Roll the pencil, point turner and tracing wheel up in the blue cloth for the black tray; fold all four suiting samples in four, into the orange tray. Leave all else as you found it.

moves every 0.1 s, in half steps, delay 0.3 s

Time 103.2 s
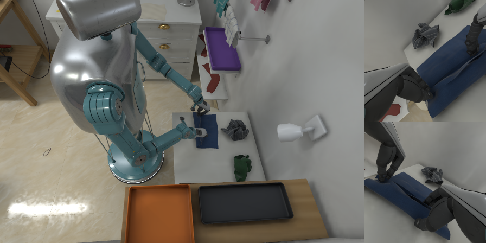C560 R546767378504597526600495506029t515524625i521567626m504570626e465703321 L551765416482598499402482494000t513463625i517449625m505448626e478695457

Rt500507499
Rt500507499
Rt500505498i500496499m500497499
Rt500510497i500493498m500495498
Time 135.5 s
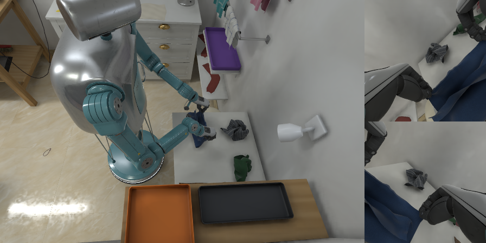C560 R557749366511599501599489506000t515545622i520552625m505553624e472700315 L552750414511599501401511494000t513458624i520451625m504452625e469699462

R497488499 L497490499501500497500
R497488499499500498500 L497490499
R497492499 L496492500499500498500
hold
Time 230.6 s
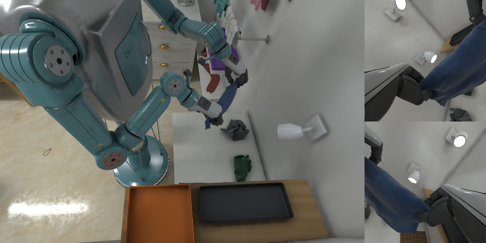C560 R540648334530595505585476453000t516539623i522554625m504553624e455642299 L567648378525597494418524551001t516459623i520443624m504443624e502631454

B503497492
B503497492
B502497492
B502498493
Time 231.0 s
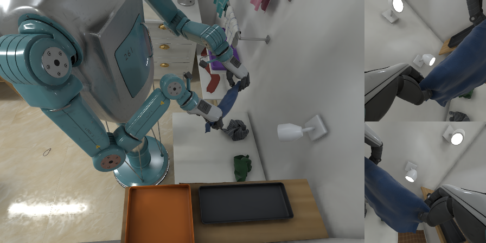C560 R540648330531595505584476451000t516539623i522554625m504553624e454642298 L568648373525597493419524553001t516459623i520443624m504443624e504631451

B502498494
B502498494
B502498494
B502498495
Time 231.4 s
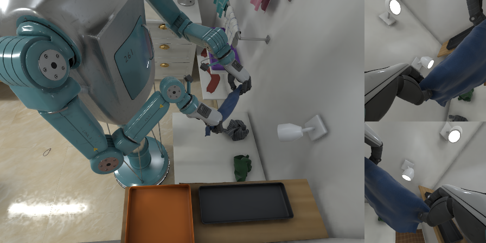C560 R540648327531595504583476449000t516539623i522554625m504553624e453642296 L569648369524597492420524555001t516459623i520443624m504443624e507631448

B502499495
B501499496
B501499497
B501499497
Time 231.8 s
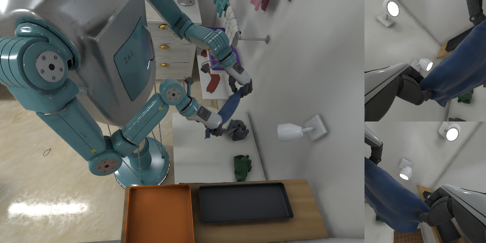C560 R539648324531595503582476448000t516539623i522554625m504553624e452642295 L569648366524597492421524557001t516459623i520443624m504443624e509631446

hold
B500499499
hold
B500500499
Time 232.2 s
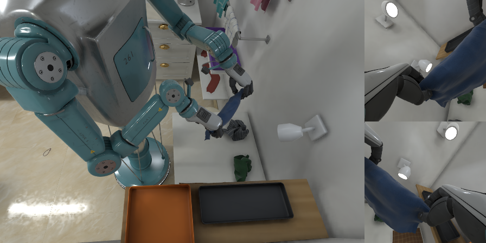C560 R539648323531595503581476447000t516539623i522554625m504553624e452642295 L569648364524597492422524557001t516459623i520443624m504443624e509631445

hold
B501500499
B501499498
B501499497
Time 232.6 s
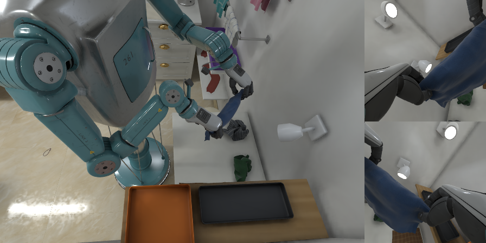C560 R539648322531595503581476447000t516539623i522554625m504553624e452642294 L569648364524597492422524558001t516459623i520443624m504443624e510631445

B501499496
B501499496
B502498496
B502498495
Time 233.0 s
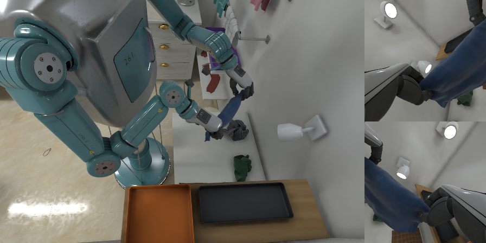C560 R539648321531595503581476446000t516539623i522554625m504553624e451642294 L570648363524597491422524558001t516459623i520443624m504443624e511631444

B502498494
B502498494
B502498493
B502498493
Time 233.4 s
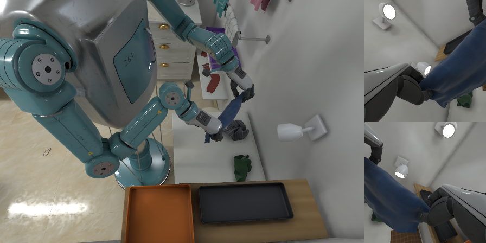C560 R539648319531595502580476445000t516539623i522554625m504553624e451642293 L570648360524597491423524559001t516459623i520443624m504443624e512631442

B502498492
B503497492
B503497492
B503497492
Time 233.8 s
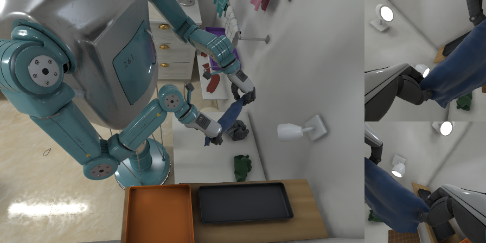C560 R538648316531595502579476443000t516539623i522554625m504553624e450642292 L570648357524597491424524561001t516459623i520443624m504443624e514631439

B502497491
B502497491
B503497491
B503497492
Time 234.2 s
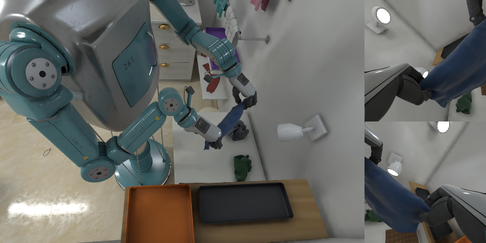C560 R538648312531595501577476441000t516539623i522554625m504553624e448642290 L571648351523597490426524563001t516459623i520443624m504443624e517631436

B503497492
B503497491
B503498491
B503498491
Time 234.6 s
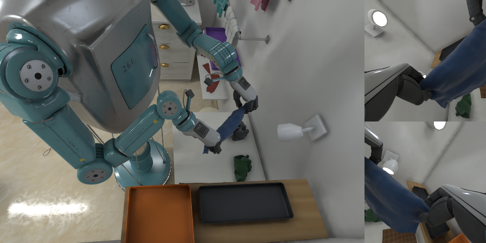C560 R537648308531595500576476439000t516539623i522554625m504553624e447642288 L571648347523597489428524565001t516459623i520443624m504443624e519631432

B502497492
B502497492
B502497493
B503498493
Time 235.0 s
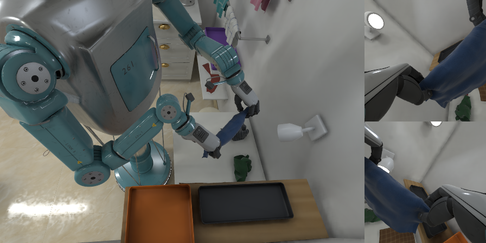C560 R536648304531595499574476437000t516539623i522554625m504553624e446642287 L571648342523597489429524567001t516459623i520443624m504443624e522631429

B503498493
B502498493
B501498494
B501498495
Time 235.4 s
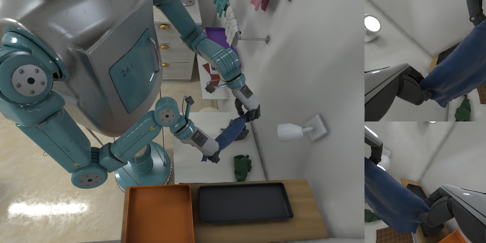C560 R535648301531595499573476436000t516539623i522554625m504553624e445642286 L571648338523597488431524568001t516459623i520443624m504443624e524631426

B502499496
B502499496
B501499497
B501499497
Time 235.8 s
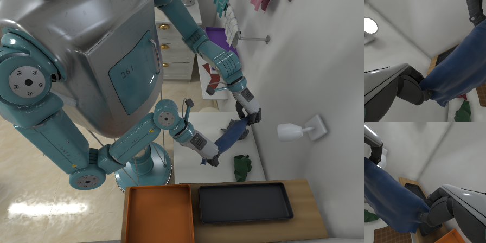C560 R534648298531595498571476435000t516539623i522554625m504553624e444642285 L571648335523597488432524569001t516459623i520443624m504443624e525631424

hold
B500499499
hold
B500500499
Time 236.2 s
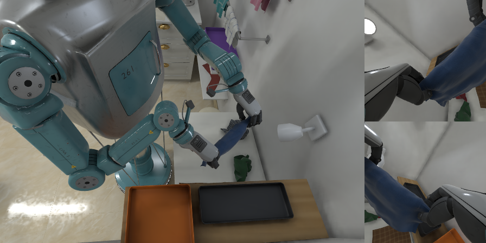C560 R534648297531595498571476434000t516539623i522554625m504553624e443642284 L571648333522597488433524570001t516459623i520443624m504443624e526631423

hold
B501500498
hold
B501499497
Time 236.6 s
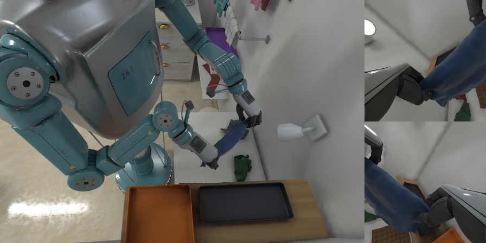C560 R534648297531595498571476434000t516539623i522554625m504553624e443642284 L571648333522597488433524570001t516459623i520443624m504443624e526631423

B501498497
B501498496
B501499495
B502499494
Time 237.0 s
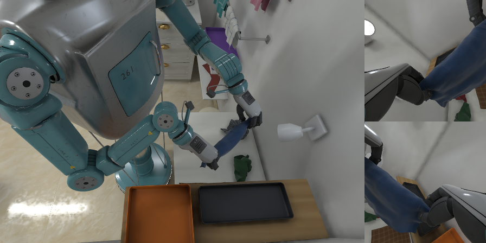C560 R534648296531595497570476433000t516539623i522554625m504553624e443642284 L571648331522597487433524571001t516459623i520443624m504443624e527631421

B502498494
B502498494
B502498494
B502497493
